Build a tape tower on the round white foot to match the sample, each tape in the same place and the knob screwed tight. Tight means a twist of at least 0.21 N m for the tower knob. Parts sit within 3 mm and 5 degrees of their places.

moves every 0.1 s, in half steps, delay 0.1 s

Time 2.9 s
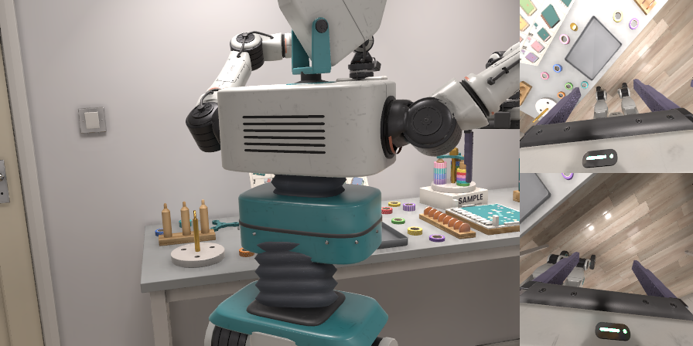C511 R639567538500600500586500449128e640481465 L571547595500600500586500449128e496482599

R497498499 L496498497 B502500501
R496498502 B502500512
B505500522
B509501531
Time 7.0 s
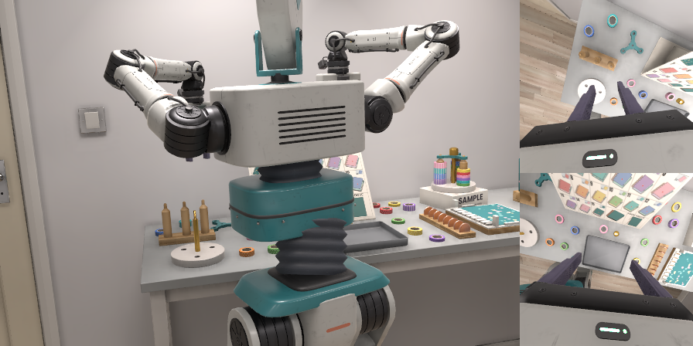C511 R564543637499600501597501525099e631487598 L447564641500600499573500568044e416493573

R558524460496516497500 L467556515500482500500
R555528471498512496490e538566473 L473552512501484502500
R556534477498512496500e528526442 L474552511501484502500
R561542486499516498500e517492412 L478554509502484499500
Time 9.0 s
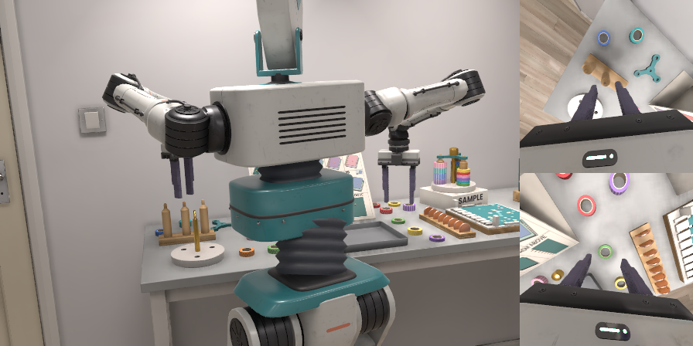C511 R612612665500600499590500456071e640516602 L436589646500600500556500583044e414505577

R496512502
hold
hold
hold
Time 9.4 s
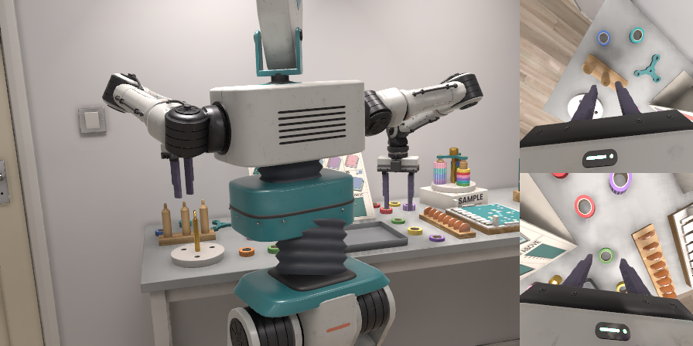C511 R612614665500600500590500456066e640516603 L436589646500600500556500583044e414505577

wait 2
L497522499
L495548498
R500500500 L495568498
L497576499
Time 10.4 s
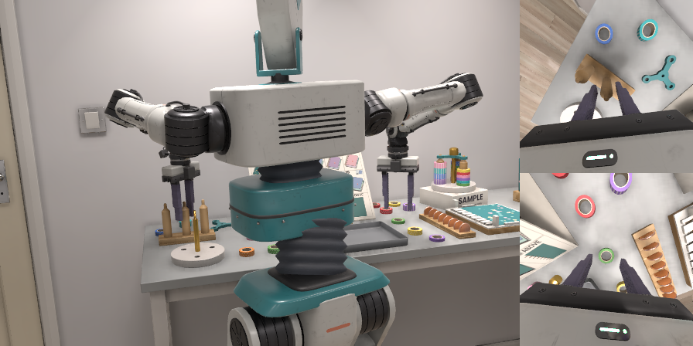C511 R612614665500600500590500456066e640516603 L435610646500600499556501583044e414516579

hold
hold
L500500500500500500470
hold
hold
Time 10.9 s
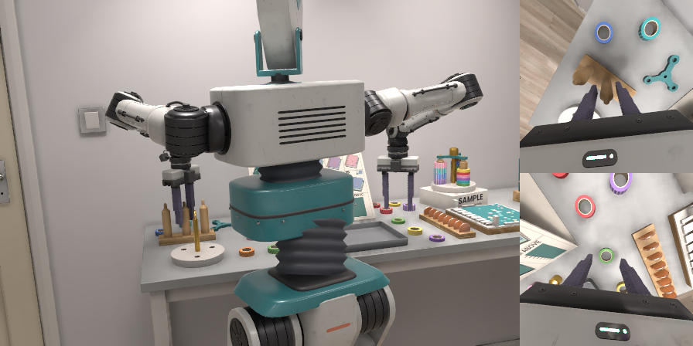C511 R612614665500600500590500456066e640516603 L435611646500600500556500583044e414516579

hold
hold
hold
L500496500
L500474500
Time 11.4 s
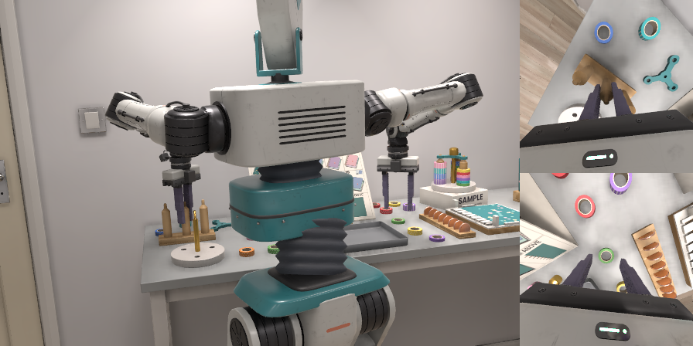C511 R612614665500600500590500456066e640516603 L435611646500600500556500583026e414516579

L501450497e498466492
L503426489500508500500e493450483
L505410479500516500500
L511408460499520498500
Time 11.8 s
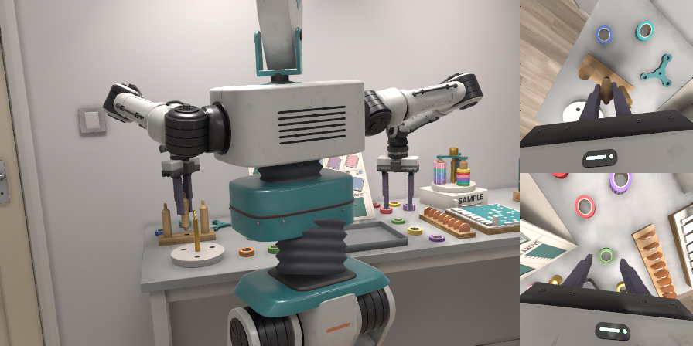C511 R612614665500600500590500456066e640516603 L436598644500600500559500581026e412506575

L513416443499522498500
L510426429498522501500
L505434420498522501500
L502448413497522499500e466464432
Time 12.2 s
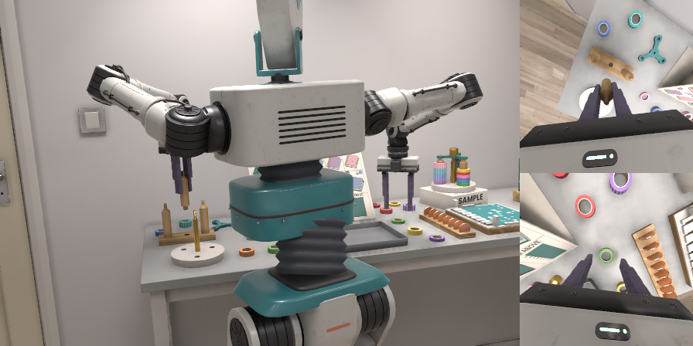C511 R612614665500600500590500456066e640516603 L438580631499600501572500570026e405496563

L501462407497522499500e467472429
L503476412497518499500e468484435
L505486427497516499500e475492448
L503500453
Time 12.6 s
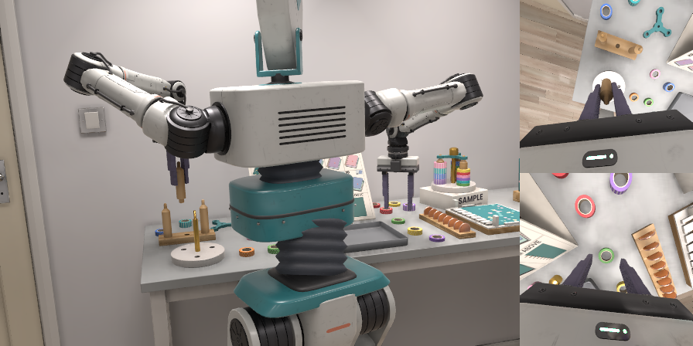C511 R612614665500600500590500456066e640516603 L439572612500600501581500558026e398491548

L502508478
L501508493
hold
L500502500500502500500
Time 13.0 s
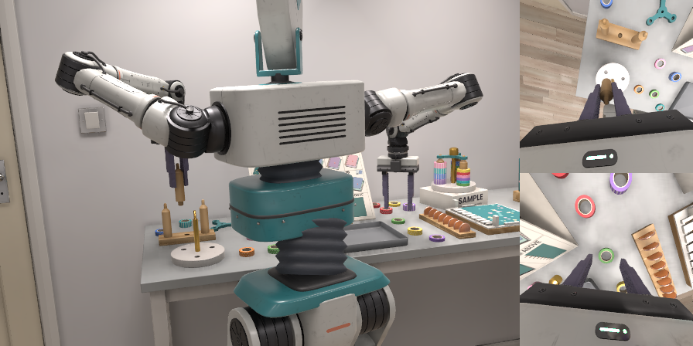C511 R612614665500600500590500456066e640516603 L439573608500600500583500556026e397492547

hold
hold
L498526501
L496554502
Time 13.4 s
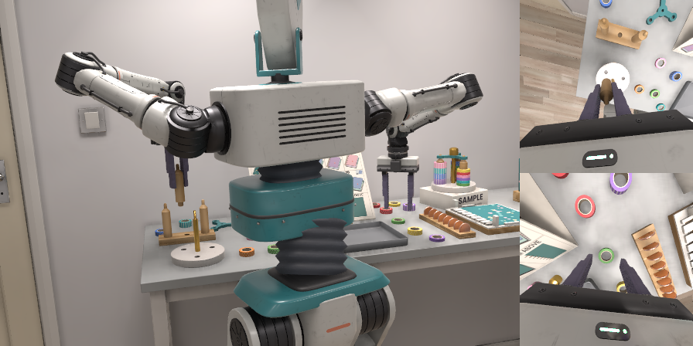C511 R612614665500600500590500456066e640516603 L439574608500600500583500555026e397493548

L498574501
L500582500e497528520
L500586500e498530522
L500584500e497534520
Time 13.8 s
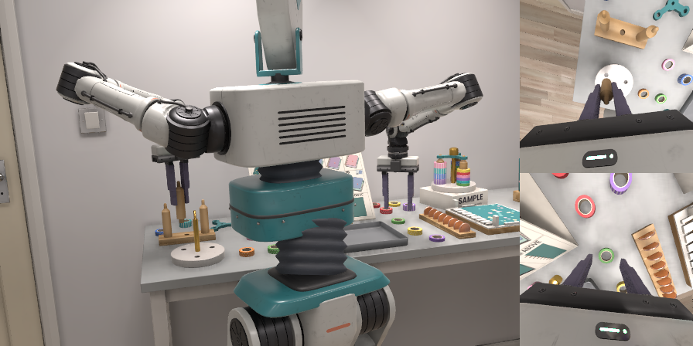C511 R612614665500600500590500456066e640516603 L439591608500600499583501555026e396500552

L500566500e498532517
L500544500e498520510
L500524500e502508508
L500514500
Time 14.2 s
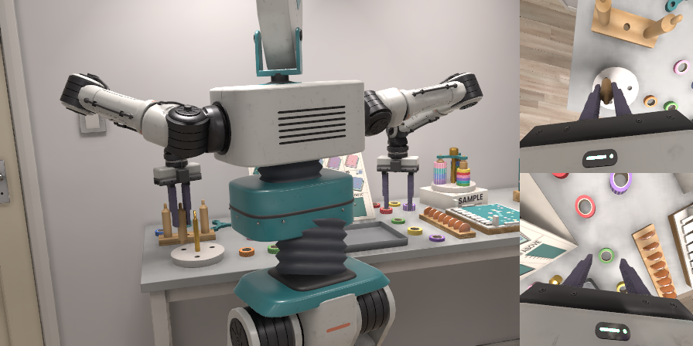C511 R612614665500600500590500456066e640516603 L439604608500600499583500555026e396504555

L500506500
L500504500
hold
hold
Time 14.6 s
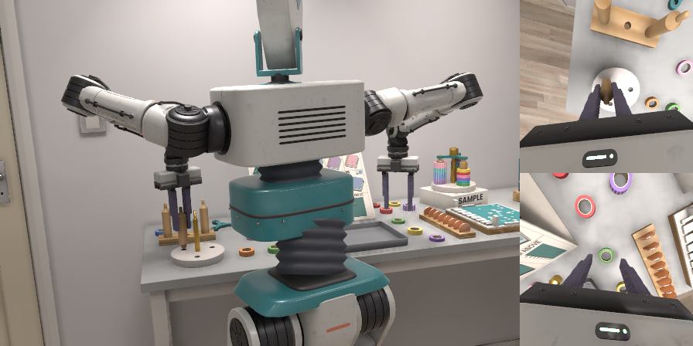C511 R612614665500600500590500456066e640516603 L439605608500600500583500555026e396505556

hold
L499500498
L498502496
L499506498
L499510498
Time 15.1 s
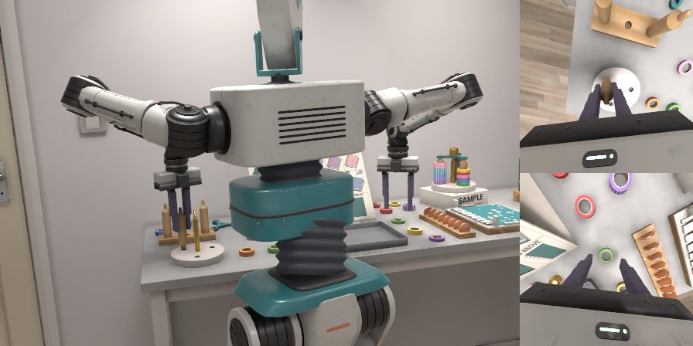C511 R612614665500600500590500456066e640516603 L438606607500600500583500555026e396505556

L500516500
L500518500
L500514500
L500510500
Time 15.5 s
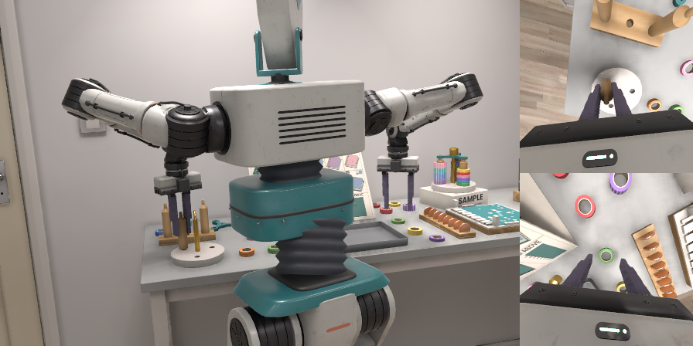C511 R612614665500600500590500456066e640516603 L438610607500600500583500556026e396507556

hold
hold
hold
L500500500500500500514
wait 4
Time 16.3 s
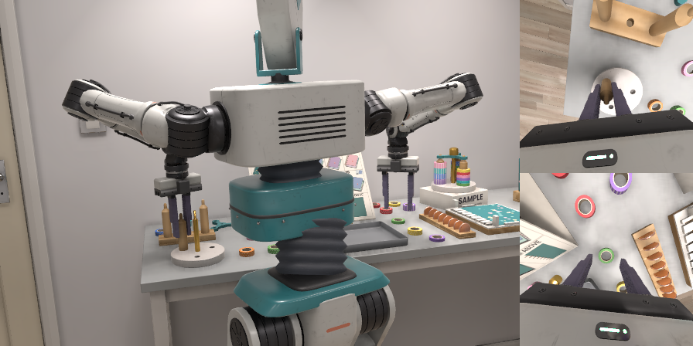C511 R612614665500600500590500456066e640516603 L438610607500600500583500556026e396507557

hold
L500486500
L500462500
L501436502500498500500
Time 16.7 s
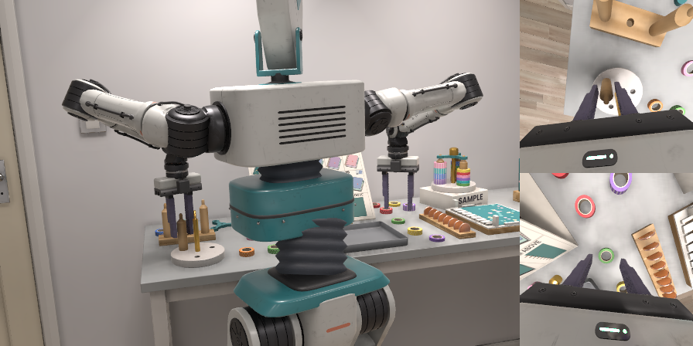C511 R612614665500600500590500456066e640516603 L438608607500600500583500556040e396506555

L501412502500494500500
L508408516500486500504e510456488
L521420539500476500500e527458517
L530438566498470501503e542468546
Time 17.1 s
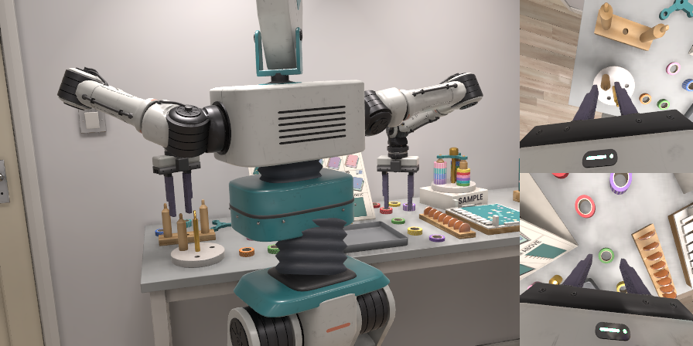C511 R612614665500600500590500456066e640516603 L440590610500600501579500562040e398497554

L536458585498468501500e552484565
L533478596500466500500e556498572
L522492602502466499500e558510571
L516508603502468499500e559522569
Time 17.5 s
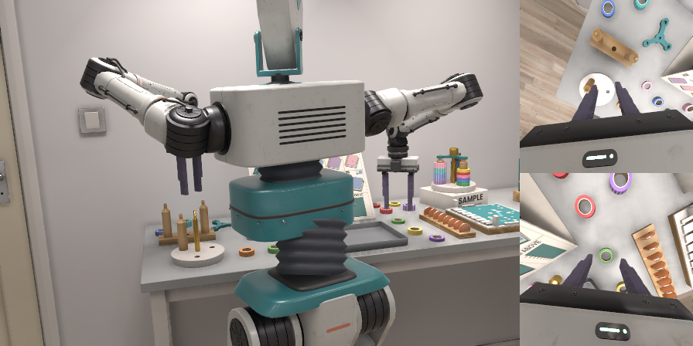C511 R612614665500600500590500456066e640516603 L447581629500600499561501580043e410496569

L516526598502470499504
L512536575503478501500
L506534542503490501500
L500524518
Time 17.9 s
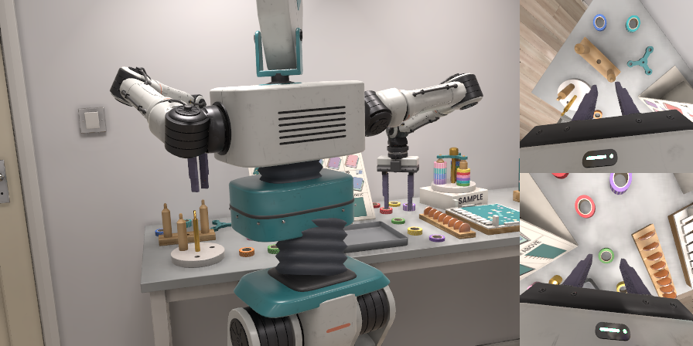C511 R612614665500600500590500456066e640516603 L450586646500600499545501589043e420502580

L499514507
L499506503501500502497
hold
hold
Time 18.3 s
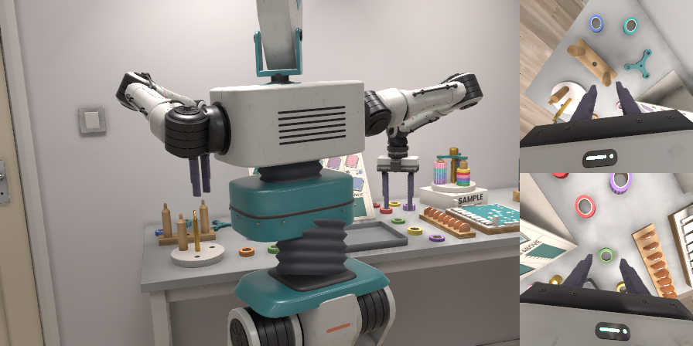C511 R612614665500600500590500456066e640516603 L450589649500600499544501590047e421504582

L499500498500500500507
hold
L500500500
hold
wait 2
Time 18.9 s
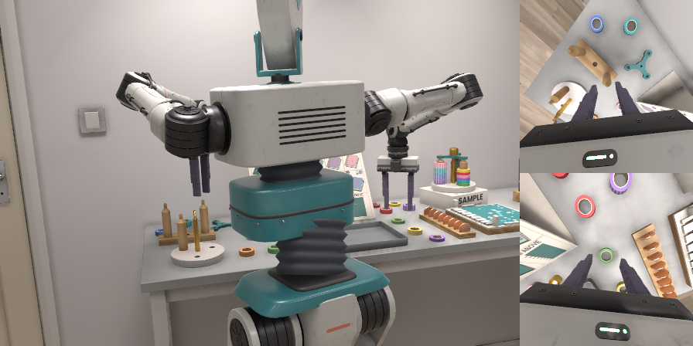C511 R612614665500600500590500456066e640516603 L450589648500600500544501590044e421504582

hold
L500524500
L501550502502500499500
L501568502
L500574500
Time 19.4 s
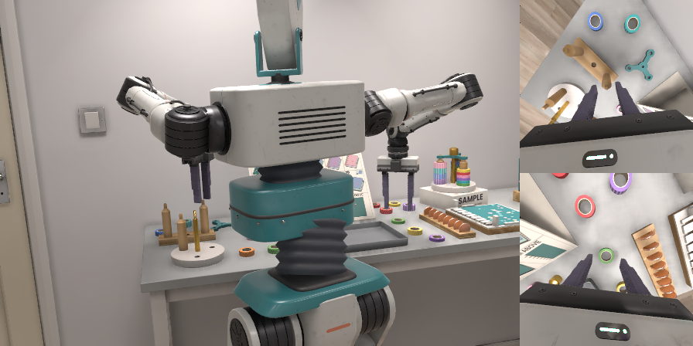C511 R612614665500600500590500456066e640516603 L450598649500600500544500590044e421509583

L500568500
L498554501
L500530500
L500512500
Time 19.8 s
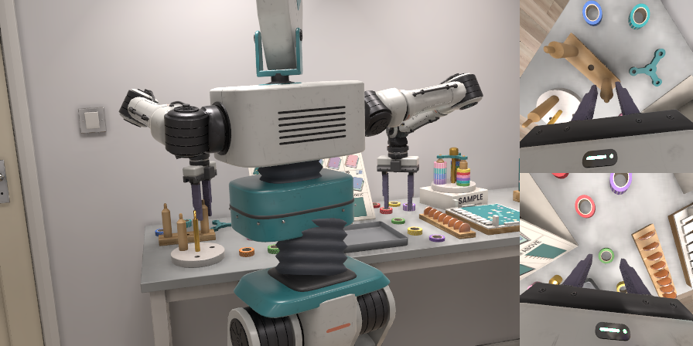C511 R612614665500600500590500456066e640516603 L450610649500600500544500590044e421516584

hold
hold
L500500500500500500470
hold
hold
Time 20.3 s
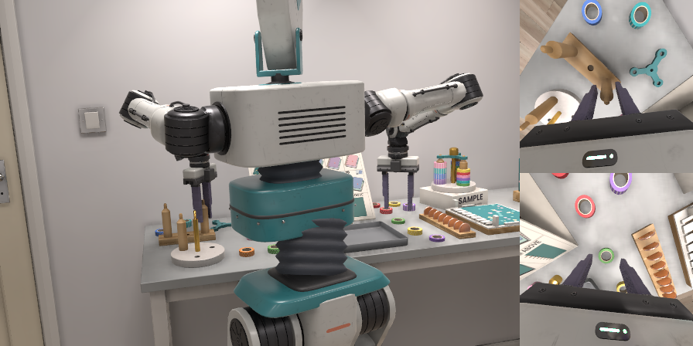C511 R612614665500600500590500456066e640516603 L450611649500600500544500590033e421516584

hold
hold
hold
L500496500
L500474500e504476500
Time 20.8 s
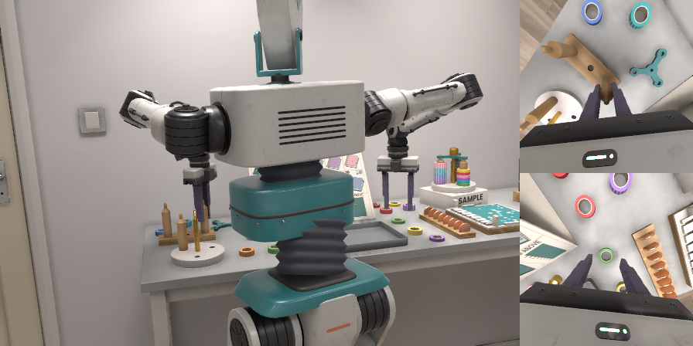C511 R612614665500600500590500456066e640516603 L450610649500600500544500590026e421516584

L501448497500498500500e499464494
L503424485500486500500e489452483
L505410470500472500500e483438473
L508410451500466500500e478430462
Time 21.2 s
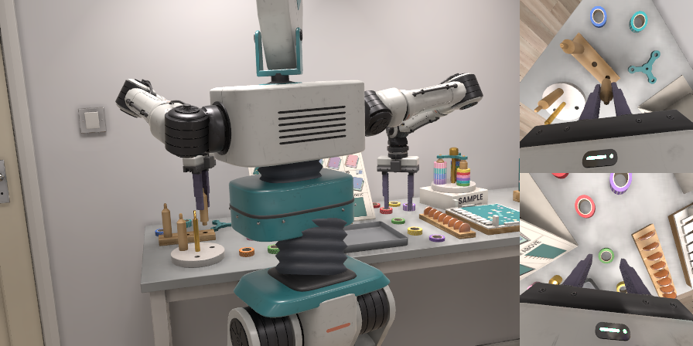C511 R612614665500600500590500456066e640516603 L450595646500600501534499594026e419504580

L512420433497464499500e475432452
L515428422497464499500
L520434417497464499500
L524442413497464499500
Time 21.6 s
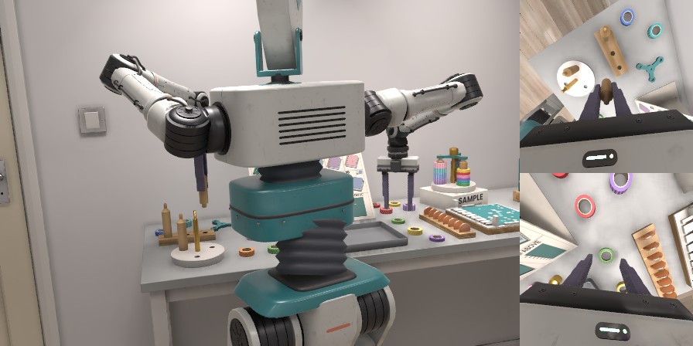C511 R612614665500600500590500456066e640516603 L454579629500600501507499600026e414490569

L526452412497464499500
L522470418497468499500e490456451
L515490429497474499500e493468461
L508506455497484499500
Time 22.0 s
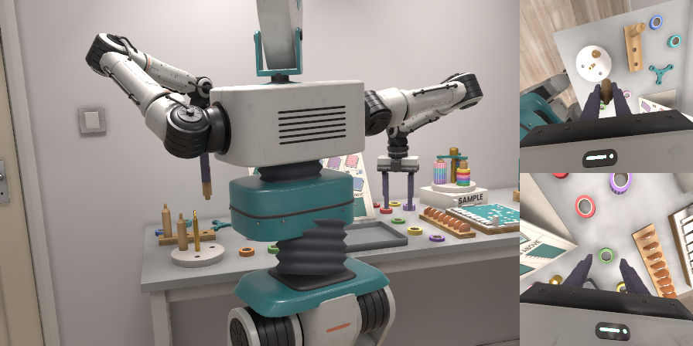C511 R612614665500600500590500456066e640516603 L458572612500600500483499599026e411480558

L504512482499492498500
L500510496
hold
L500502500
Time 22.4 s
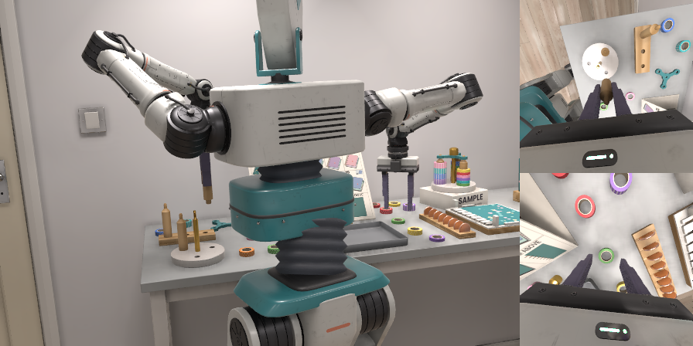C511 R612614665500600500590500456066e640516603 L459574609501600500480500598026e411480557

hold
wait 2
L501526502
L501554502
L500574500
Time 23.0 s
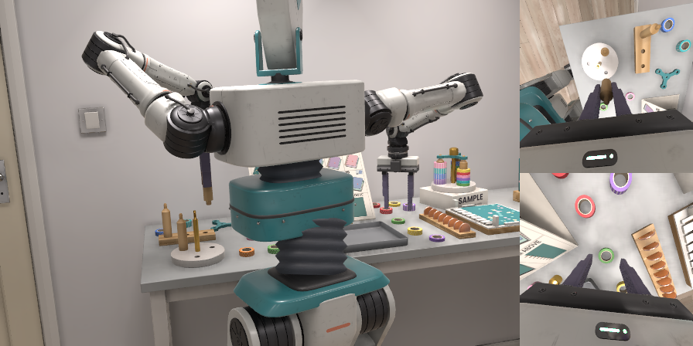C511 R612614665500600500590500456066e640516603 L459578609500600500480500598026e411483560

L502582499
L502586499e510530536
L500582500
L500564500
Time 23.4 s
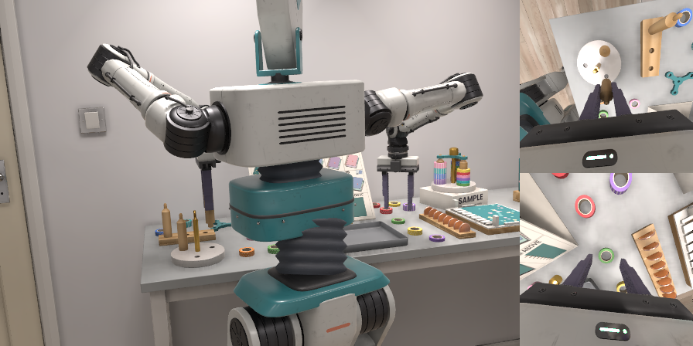C511 R612614665500600500590500456066e640516603 L459596609500600500480500598026e412490567

L500544500
L500526500
L500514500e496516505
L500506500e492518502
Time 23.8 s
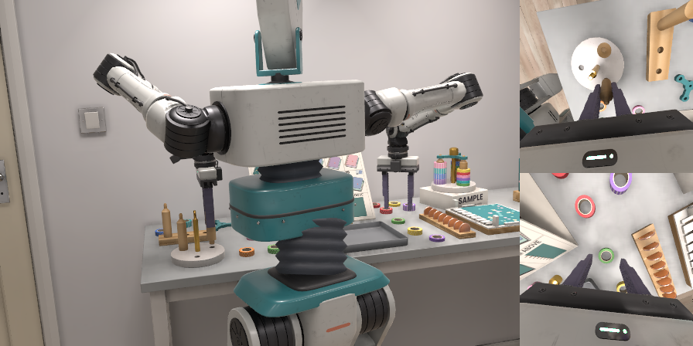C511 R612614665500600500590500456066e640516603 L459605609500600500480500598026e412494570

Le491516500
L500500500e493512499
Le496508500
hold
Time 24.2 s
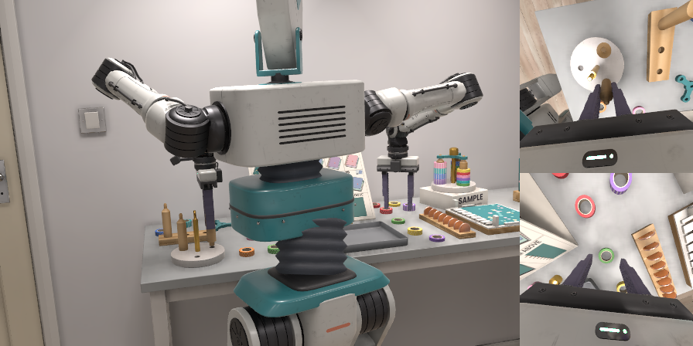C511 R612614665500600500590500456066e640516603 L459605609501600500480500598026e410496570

hold
L500502500
L499504498
L501506497
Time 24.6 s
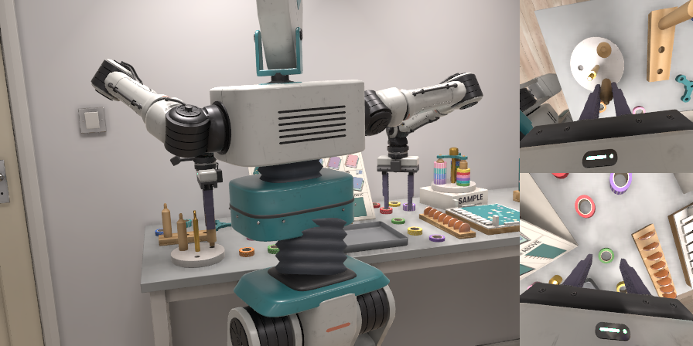C511 R612614665500600500590500456066e640516603 L459606609500600500480500598026e410496570

L502510499
L500514500
L500518500
L500516500
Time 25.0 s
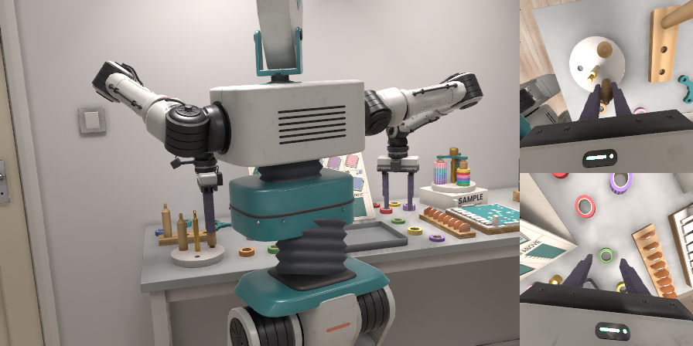C511 R612614665500600500590500456066e640516603 L459608609500600500480500598026e411497571

L500510500
hold
hold
L500500500500500500515
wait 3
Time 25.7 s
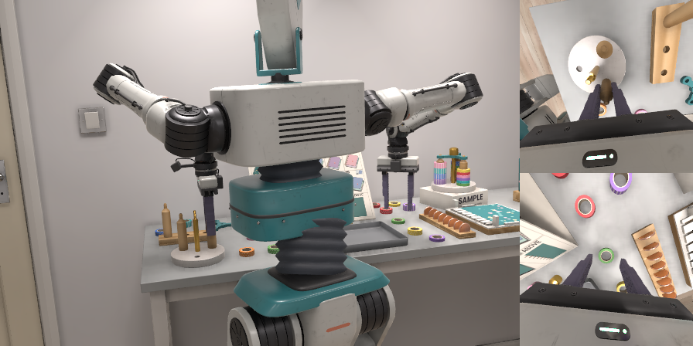C511 R612614665500600500590500456066e640516603 L459610609500600500480500598026e411499571

hold
hold
L500496500
L500476500
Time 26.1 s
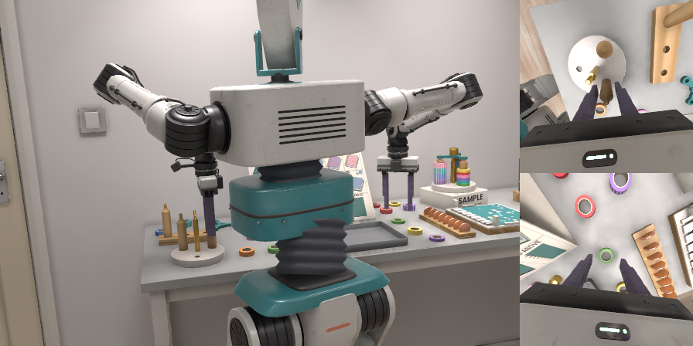C511 R612614665500600500590500456066e640516603 L459610609500600500480500598041e411499571

L500450500
L498426501500502500500
L494414506498506501500
L478418523498516501500
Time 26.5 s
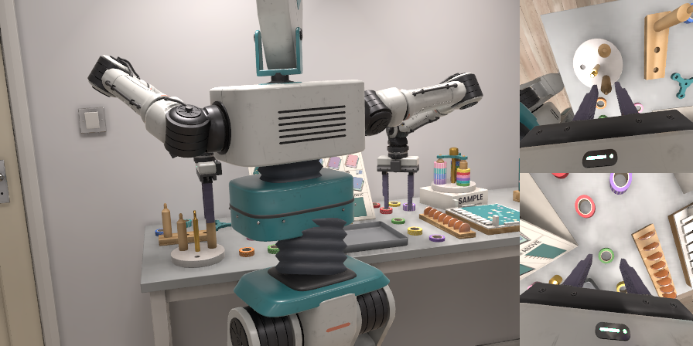C511 R612614665500600500590500456066e640516603 L458595610500600500482500598041e409492565

L458428540500528500504
L440442554500532500500e486498482
L431456561500532500503e491506491
L423468563500532500500e491516500
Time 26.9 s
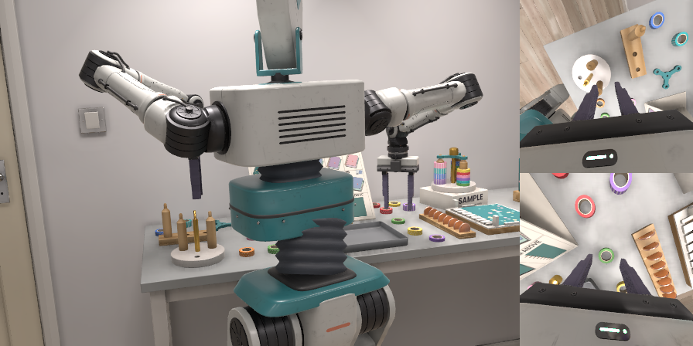C511 R612614665500600500590500456066e640516603 L447582620501600500504500600041e406491561

L417478562500534500500
L416492560501534502500
L419510561501532502500
L431532561501532502500
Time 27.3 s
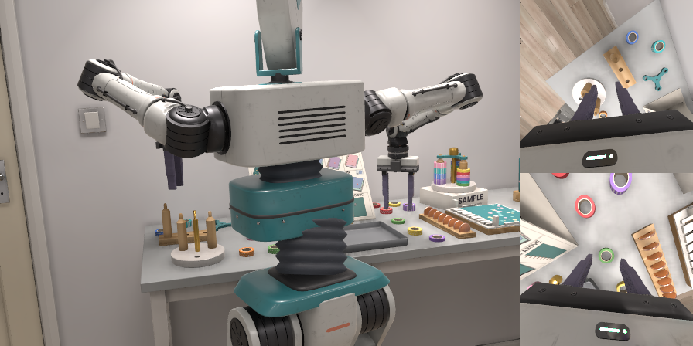C511 R612614665500600500590500456066e640516603 L428580634501600500529500596044e404498564

L444548557501530502500
L466544538501520502500
L485532519501510502500
L497518508
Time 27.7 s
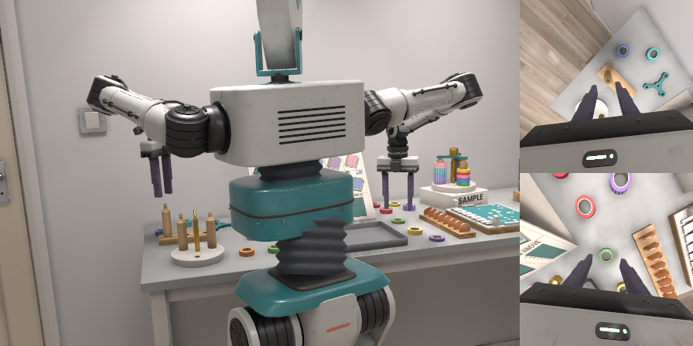C511 R612614665500600500590500456066e640516603 L420588642501600499543501590044e406505570

L499508503
L500504500
hold
hold
